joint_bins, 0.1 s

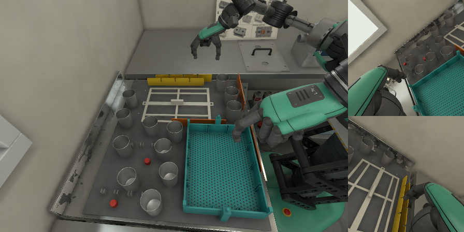R joints 109 54 -73 104 67 -93 57, 577 -224 228, 0 0 -100, 98 -21 0, 76, tips 15 1 124, 23 89 126, 6 93 125, -10 40 66, -21 39 60. L joints 135 66 -84 115 90 -93 49, 476 232 312, 0 0 -100, -100 0 0, 96, tips 15 12 123, 23 -106 124, 6 -106 125, -10 -40 66, -21 -39 60. Torso joints 176. Base. Camera 626 462 624, 11 -66 -74, -99 -8 -7

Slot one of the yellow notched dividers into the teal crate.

125 123 124 120 119 122 143 145 128 131 128 127 126 128 128 125 128 128 128 128 128 128 128 128 128 128 128 128 128 128 255 128 128 128 128 128 128 128 128 128 128 128 128 128 128 128 128 128 128 128
